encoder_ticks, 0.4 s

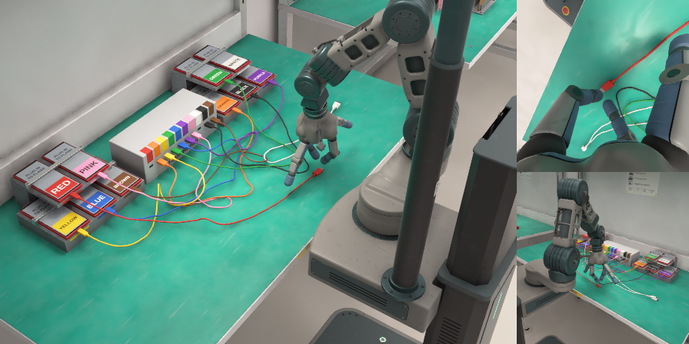R joints 91 -107 11 133 12 40 16, 325 -150 54, -3 -18 -98, 99 -12 0, 7, tips 0 -13 157, 124 0 138, 0 13 158, -124 0 138. Torso joints 557. Base. Camera -368 1107 1201, 44 -63 -64, -82 -58 0
3087,825,2171,3560,2189,2503,2225,7,0,-13,157,124,0,138,0,13,158,-124,0,138,557,0,0,2048

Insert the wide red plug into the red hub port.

3108,797,2247,3553,2178,2435,2254,7,0,-12,157,124,0,138,0,13,158,-124,0,138,557,0,0,2048
